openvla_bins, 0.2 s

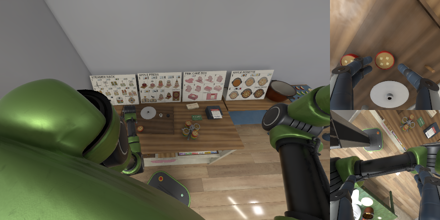R 301 106 177, 0 59 81, 54 -68 49, 126, tips 0 -75 146, 12 74 147, -12 74 147. L -280 88 979, 1 59 81, -54 -68 50, 56, tips 0 37 145, 12 -36 147, -12 -36 147. Base. Head 33 54. Camera 1706, 0 -59 -81

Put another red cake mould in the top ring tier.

128 128 128 128 128 128 255 128 128 128 128 128 128 128 128 128 127 132 133 128 128 128 114 128 128 128 128 128 128 128 128 128 128 128 128 128 128
